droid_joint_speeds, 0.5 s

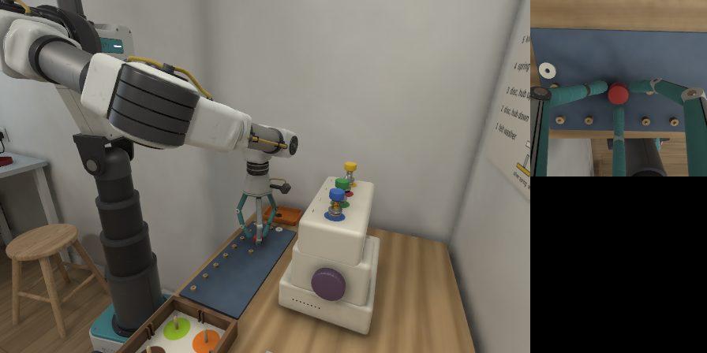R joints 76 22 -104 91 -104 71 25, 444 12 35, 0 0 -100, -66 -75 0, 34, tips 0 -24 200, 20 11 199, -20 12 199. Torso joints 419. Base. Camera 615 -671 500, -20 91 -36, 98 22 1

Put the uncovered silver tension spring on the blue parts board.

[0.24, 0.11, 0.16, 0.06, 0.24, 0.22, -0.13, 0.86, 0.000, 0.010, 0.000, -0.007, -0.003, 0.000, 0.007, -0.006, 0.000, 0.000, 0.000, 0.000, 0.000]
